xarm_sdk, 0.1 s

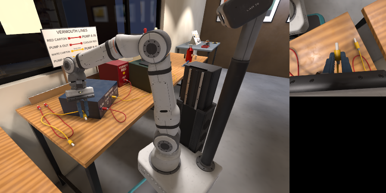R 316 -294 117, 12 32 -94, 99 -12 9, 15. Base. Camera 443 285 507, -57 -66 -49, -76 65 0
arm.set_servo_cartesian([315.6, -294.1, 117.4, 174.5, -19.2, 84.9])
arm.set_gripper_position(112)
base.move(0.0, 0.0, 0.0)

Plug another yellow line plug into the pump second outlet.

arm.set_servo_cartesian([275.3, -297.8, 139.5, 172.7, -18.4, 70.4])
arm.set_gripper_position(2)
